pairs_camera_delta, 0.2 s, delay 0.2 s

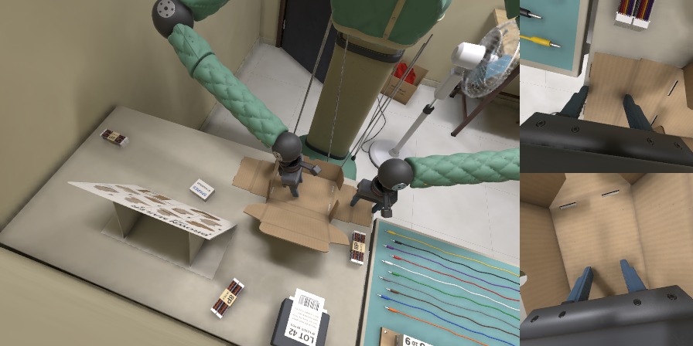R 131 48 954, 26 59 76, -30 80 -52, 50. L 354 113 932, -9 53 85, -95 -31 9, 63. Base. Camera 1641, 5 -53 -84

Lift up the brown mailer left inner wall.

R: position x=+4 y=+6 z=+6 rotation rx=-0.1 ry=+0.3 rz=-0.1 grip=+1 | L: position x=-7 y=-5 z=-4 rotation rx=+0.3 ry=-0.8 rz=+0.4 grip=-1 | base forward=+0 left=+0 turn_left=+0.0
